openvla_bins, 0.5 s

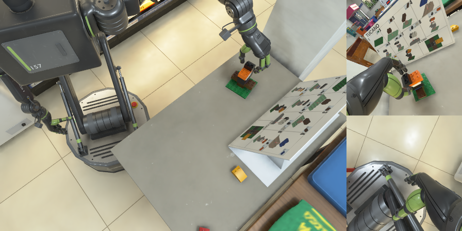R -578 55 1345, 76 6 65, -49 70 51, 96, tips 15 -12 123, 21 106 124, 4 106 125, -13 107 122, -28 104 102. L 277 -183 883, 3 43 90, -80 -54 28, 45, tips 15 -17 124, 24 -77 125, 7 -76 125, -10 -41 60, -22 -40 54. Base. Camera 1624, -2 -40 -92

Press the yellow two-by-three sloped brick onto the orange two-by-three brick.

128 128 128 128 128 128 255 128 128 128 128 128 128 128 128 128 128 128 128 128 128 128 97 161 78 129 108 84 118 128 127 128 127 128 128 128 128 128 128 129 131 128 128 130 128 128 128
